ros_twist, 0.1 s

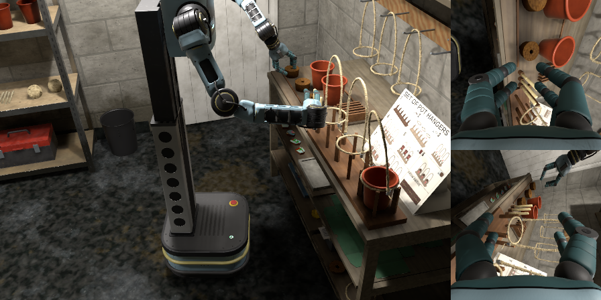R 475 -178 1012, -3 92 -38, 18 38 91, 100, tips 19 -58 131, 19 58 131, -19 58 131, -19 -58 131. L 422 240 970, 46 14 -88, 84 25 48, 30, tips 19 23 131, 19 -23 131, -19 -23 131, -19 23 131. Base. Camera 315 -1702 1931, -9 80 -59, 100 6 -7

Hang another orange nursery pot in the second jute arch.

right_twist: {linear: {x: 0.000, y: 0.000, z: 0.000}, angular: {x: 0.00, y: 0.00, z: 0.00}}
right_gripper: {position: 0.100}
right_thumb: {thumb_x: 0.000, thumb_y: 0.000, thumb_z: 0.000}
right_index: {index_x: 0.000, index_y: 0.000, index_z: 0.000}
right_middle: {middle_x: 0.000, middle_y: 0.000, middle_z: 0.000}
right_ring: {ring_x: 0.000, ring_y: 0.000, ring_z: 0.000}
left_twist: {linear: {x: 0.098, y: 0.217, z: -0.025}, angular: {x: -0.01, y: 0.01, z: 0.20}}
left_gripper: {position: 0.030}
left_thumb: {thumb_x: 0.000, thumb_y: 0.000, thumb_z: 0.000}
left_index: {index_x: 0.000, index_y: 0.000, index_z: 0.000}
left_middle: {middle_x: 0.000, middle_y: 0.000, middle_z: 0.000}
left_ring: {ring_x: 0.000, ring_y: 0.000, ring_z: 0.000}
cmd_vel: {linear: {x: 0.000, y: 0.000}, angular: {z: 0.00}}
